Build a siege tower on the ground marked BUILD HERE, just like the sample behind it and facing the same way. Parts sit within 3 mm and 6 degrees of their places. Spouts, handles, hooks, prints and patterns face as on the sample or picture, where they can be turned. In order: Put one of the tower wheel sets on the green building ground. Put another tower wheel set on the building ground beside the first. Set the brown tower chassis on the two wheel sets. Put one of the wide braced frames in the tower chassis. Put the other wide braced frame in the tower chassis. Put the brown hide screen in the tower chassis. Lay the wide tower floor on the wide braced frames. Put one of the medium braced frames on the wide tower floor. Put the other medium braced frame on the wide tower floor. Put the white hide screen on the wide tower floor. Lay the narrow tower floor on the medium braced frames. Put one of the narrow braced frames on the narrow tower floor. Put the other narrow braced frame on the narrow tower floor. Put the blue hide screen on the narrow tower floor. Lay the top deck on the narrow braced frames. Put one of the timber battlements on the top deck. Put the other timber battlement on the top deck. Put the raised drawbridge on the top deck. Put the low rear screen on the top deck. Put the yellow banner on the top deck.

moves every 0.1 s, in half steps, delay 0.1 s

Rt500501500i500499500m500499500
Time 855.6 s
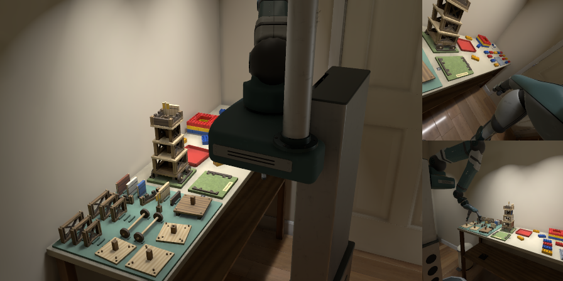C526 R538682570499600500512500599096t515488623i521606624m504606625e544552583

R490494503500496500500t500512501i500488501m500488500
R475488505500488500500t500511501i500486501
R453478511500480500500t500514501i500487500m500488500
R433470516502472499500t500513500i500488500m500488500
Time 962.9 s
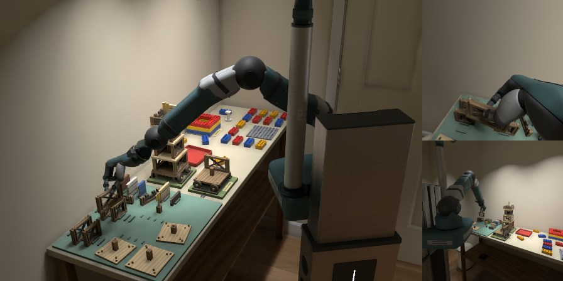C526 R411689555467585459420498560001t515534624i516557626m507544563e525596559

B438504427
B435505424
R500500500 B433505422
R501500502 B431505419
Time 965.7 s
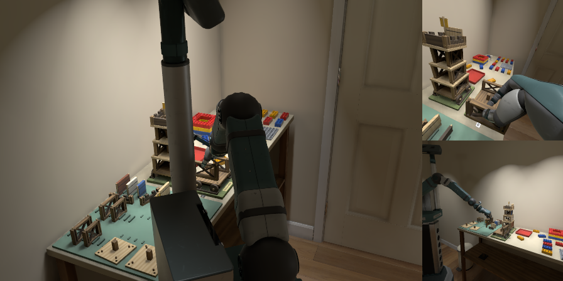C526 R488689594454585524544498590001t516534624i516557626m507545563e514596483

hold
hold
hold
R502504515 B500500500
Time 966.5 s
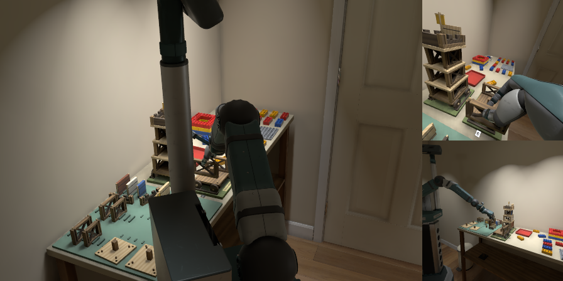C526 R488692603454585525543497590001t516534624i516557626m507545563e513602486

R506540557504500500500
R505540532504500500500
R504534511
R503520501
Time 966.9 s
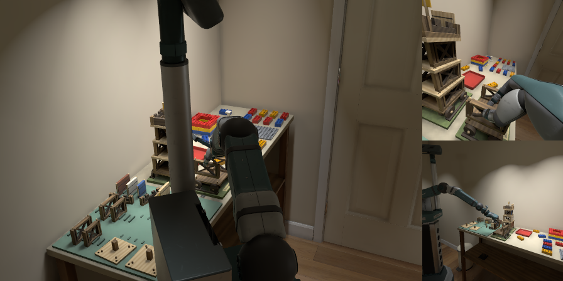C526 R489700613455585527544495590001t516534624i516557626m507545563e513617494

hold
hold
Rt500509498
R499500498
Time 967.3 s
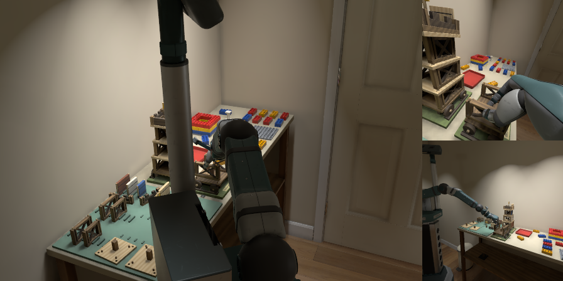C526 R489701613455585528544494590001t516534624i516557626m507545563e513618494

R499504498
R500508500
R500508500
R500506500
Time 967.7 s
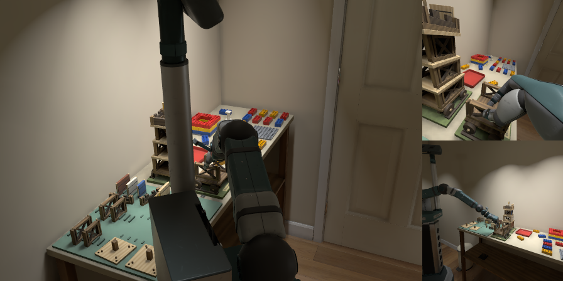C526 R489703613455585528544494590001t515534624i516557626m507545563e513619495

R500508500
R500510500
R499512498
R499516498
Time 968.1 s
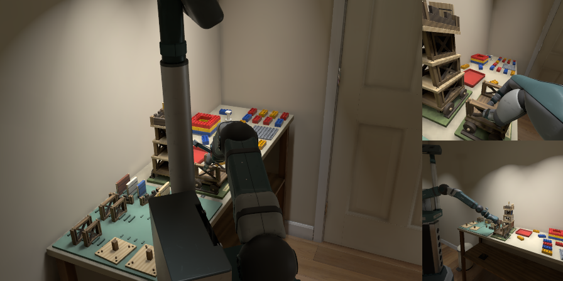C526 R489704613455585528544494590001t516535624i516557626m507545563e513620495

hold
hold
Rt500504499
hold
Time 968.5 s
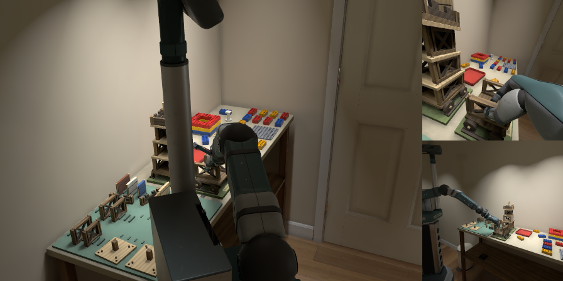C526 R489706613455585528544494590000t516539623i517552624m507545563e513621495

R500500500i501495499
R500500500498502501500i501495498
R500502500497502502500
R500502500497502502500t501506498i501494498
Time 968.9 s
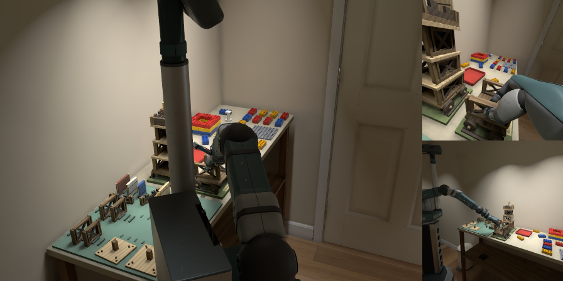C526 R489706613454585527545495589000t516539623i517551624m507545563e513621495

R500502500495502503500
R500500500495504503500
hold
R499500498498502501500
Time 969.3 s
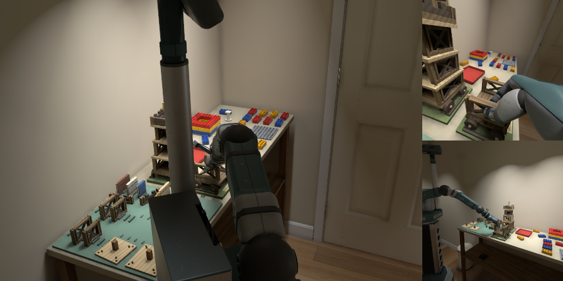C526 R488706613453585526546499589000t516539623i517551625m507545563e513622496

hold
hold
hold
R503500501498502501500
R503502501496504505500
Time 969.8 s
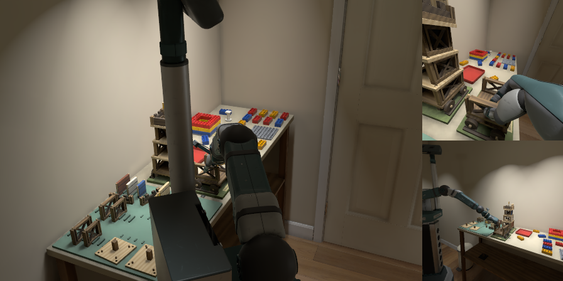C526 R488706613453585525547500588000t516539623i517551625m507545563e513622496

R503504501
R500506500498502501500
R500508500
R500508500
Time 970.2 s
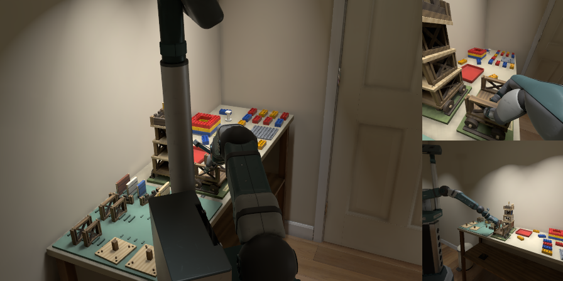C526 R489707613452584524549503587000t516539623i517551625m507545563e513623496

R500508500
R500506500
hold
hold
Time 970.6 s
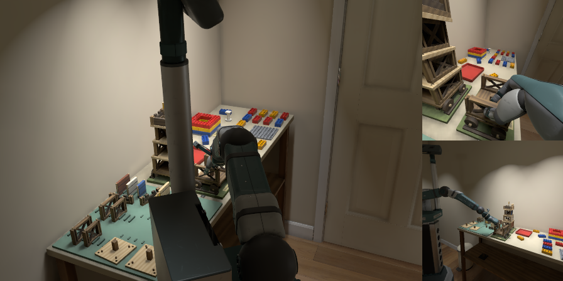C526 R489709613452584524549503587000t516539623i517551624m507545563e513625496

R502502499
R502504499
R500504500
hold
hold
